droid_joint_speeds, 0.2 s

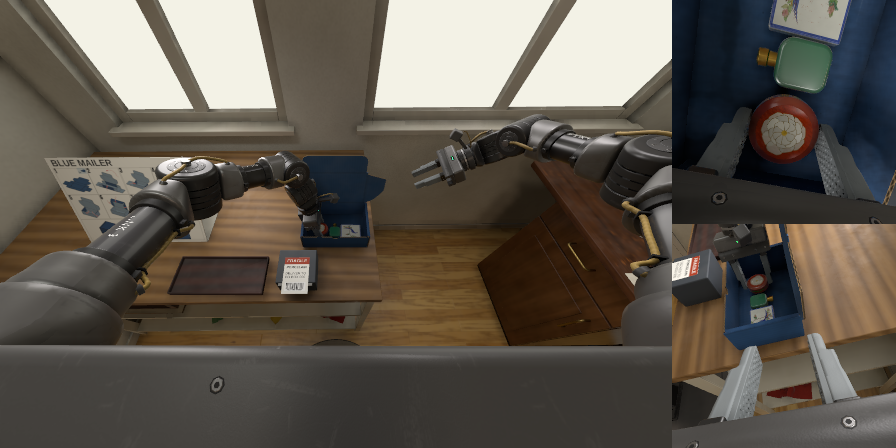R joints 85 41 -108 63 -34 54 44, 631 -254 1019, 1 82 -57, 100 -1 0, 41. L joints 71 8 -99 61 -61 -3 51, 568 58 832, 0 -21 -98, -100 0 0, 55. Torso joints 836. Base. Head 0 56. Camera 121 0 1520, 56 0 -83, 0 -100 0

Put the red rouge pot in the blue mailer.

[0.00, 0.01, 0.00, 0.02, 0.00, -0.01, 0.00, 0.63, -0.07, -0.04, -0.03, -0.12, 0.07, 0.01, -0.07, 0.55, 0.000, 0.000, 0.000, 0.00, 0.00, 0.00]
